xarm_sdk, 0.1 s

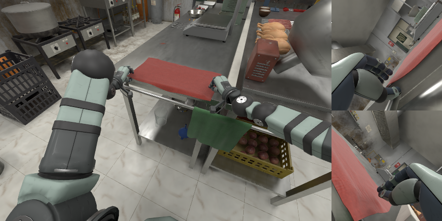R 688 73 895, 55 41 -73, 57 45 69, 0, tips 10 38 103, 17 42 105, 3 46 105, -11 44 103. L 644 482 865, 72 13 -68, -67 -11 -74, 26, tips 12 -20 105, 17 -59 105, 3 -59 105, -10 -59 102. Camera 128 36 1298, 62 29 -73, 43 -90 0
right.set_servo_cartesian([688.3, 73.2, 895.3, 136.6, 0.5, 127.5])
right.set_gripper_position(0)
right.move_thumb(9.8, 37.6, 103.2)
right.move_index(16.8, 41.5, 105.1)
right.move_middle(2.9, 45.7, 104.6)
right.move_ring(-11.2, 44.2, 103.0)
left.set_servo_cartesian([644.1, 482.3, 864.9, -132.5, 0.3, -79.9])
left.set_gripper_position(275)
left.move_thumb(12.3, -20.1, 104.7)
left.move_index(17.4, -58.9, 105.4)
left.move_middle(3.1, -58.7, 105.3)
left.move_ring(-10.4, -59.1, 102.0)

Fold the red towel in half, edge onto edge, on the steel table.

right.set_servo_cartesian([654.7, 70.1, 899.6, 130.5, 0.3, 127.5])
right.set_gripper_position(244)
right.move_thumb(12.8, 19.6, 104.2)
right.move_index(17.8, 57.5, 106.1)
right.move_middle(2.6, 55.1, 105.1)
right.move_ring(-11.2, 58.2, 102.0)
left.set_servo_cartesian([644.3, 482.1, 864.7, -132.5, 0.4, -79.9])
left.set_gripper_position(281)
left.move_thumb(12.2, -19.7, 105.0)
left.move_index(17.4, -59.1, 105.5)
left.move_middle(3.2, -58.9, 105.4)
left.move_ring(-10.3, -59.2, 102.0)
